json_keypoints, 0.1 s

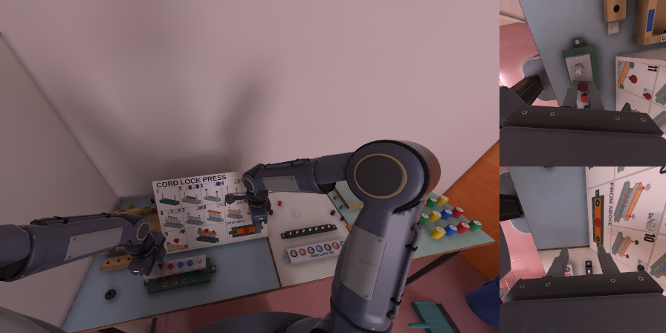R 419 -105 156, 0 0 -100, 100 0 0, 52. L 350 235 106, 0 0 -100, 97 -26 0, 16. Base. Camera 56 -15 735, 76 -14 -64, -18 -98 0
{"right": {"points": [419.2, -104.5, 276.3, 382.9, -104.7, 156.5, 454.7, -104.6, 156.2]}, "left": {"points": [350.6, 235.2, 225.7, 367.8, 230.4, 105.7, 332.6, 239.8, 105.8]}, "base": [0.0, 0.0, 0.000]}

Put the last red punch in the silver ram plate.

{"right": {"points": [419.2, -104.4, 276.3, 382.8, -104.7, 156.4, 454.7, -104.6, 156.1]}, "left": {"points": [349.9, 234.7, 217.1, 359.8, 232.0, 97.1, 340.0, 237.3, 97.1]}, "base": [0.1, 0.0, 0.000]}
